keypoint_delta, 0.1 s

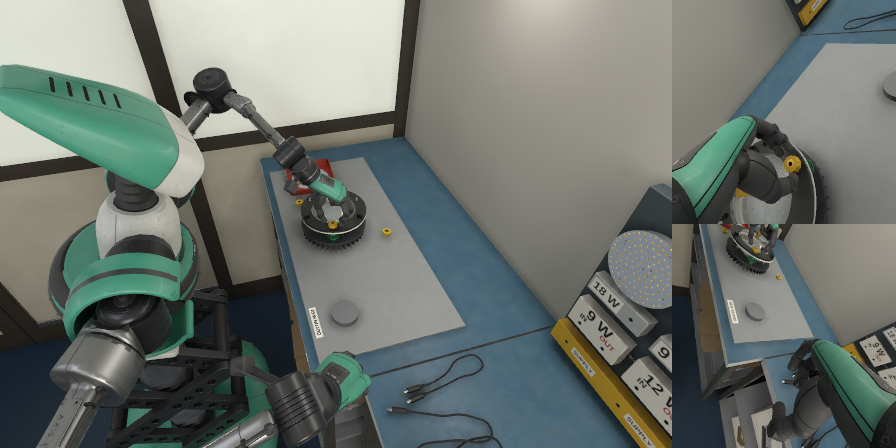R -13 650 291, 1 100 1, 50 -1 87, 30, tips 16 16 107, 16 78 107, 6 43 74, -10 40 66, -21 39 60. L -18 693 790, -1 100 0, -100 -1 7, 31, tips 15 -24 124, 24 -70 126, 7 -70 125, -10 -40 65, -21 -39 59. Base. Camera 1605, -1 67 74, 100 1 0

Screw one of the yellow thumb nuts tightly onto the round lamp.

R500500500498499495502499503t500499501i500501500m500500500l500500500 L501499499509500478493500523t500500500i500501500m500500500r500500500l500500500 B500500500
